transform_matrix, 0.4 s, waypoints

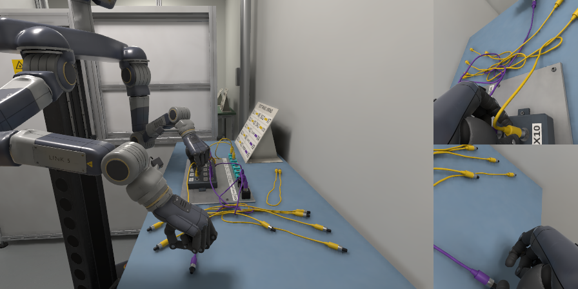R 546 -363 50, 0 0 -100, 97 23 0, 9, tips 17 29 107, 18 64 108, 7 43 74, -10 40 66, -21 39 59. L 420 34 70, 10 5 -99, -74 67 -4, 1, tips 17 -35 124, 16 -58 125, 6 -45 63, -10 -43 56, -22 -42 51. Base. Camera 715 -768 405, -25 93 -26, 97 26 -1
right matrix: -0.230 0.973 0.000 0.546 0.973 0.230 0.002 -0.363 0.002 0.001 -1.000 0.050; gripper: 0.009; thumb: 0.017 0.029 0.107; index: 0.018 0.064 0.108; middle: 0.007 0.043 0.074; ring: -0.010 0.040 0.066; little: -0.021 0.039 0.059
left matrix: -0.660 -0.744 0.105 0.420 -0.743 0.667 0.054 0.034 -0.110 -0.042 -0.993 0.070; gripper: 0.001; thumb: 0.017 -0.035 0.124; index: 0.016 -0.058 0.125; middle: 0.006 -0.045 0.063; ring: -0.010 -0.043 0.056; little: -0.022 -0.042 0.051
base: 0.000 0.000 0.000

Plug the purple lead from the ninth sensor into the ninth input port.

right matrix: -0.230 0.973 0.000 0.547 0.973 0.230 0.003 -0.362 0.002 0.001 -1.000 0.050; middle: 0.007 0.044 0.073; little: -0.021 0.040 0.059
left matrix: -0.661 -0.744 0.100 0.420 -0.743 0.667 0.058 0.036 -0.109 -0.036 -0.993 0.069; gripper: 0.000; thumb: 0.018 -0.038 0.123; index: 0.017 -0.055 0.124; little: -0.021 -0.041 0.052
